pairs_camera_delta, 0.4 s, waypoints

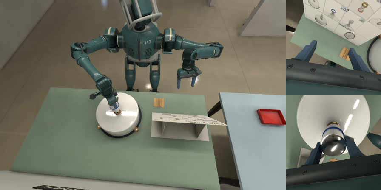R -191 48 829, 3 49 87, -54 -73 42, 58. L 275 -59 832, 9 79 61, -98 17 -8, 83. Base. Camera 1736, -3 -48 -87

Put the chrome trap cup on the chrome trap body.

R: position x=+0 y=+0 z=+1 rotation rx=+0.9 ry=+21.6 rz=+38.4 grip=-10 | L: position x=+0 y=-1 z=+0 | base forward=+0 left=+0 turn_left=+0.0
